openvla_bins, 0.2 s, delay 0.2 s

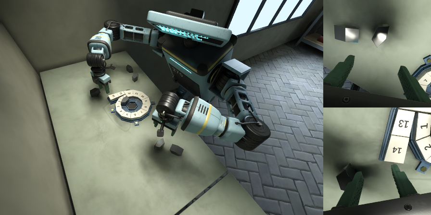R -356 -114 936, -9 63 77, 80 50 -32, 51. L 14 102 720, -4 55 84, -87 -43 24, 81. Base. Camera 768, 8 -62 -78

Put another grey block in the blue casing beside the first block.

128 128 128 128 128 128 119 144 153 130 170 145 114 187 128 128 128
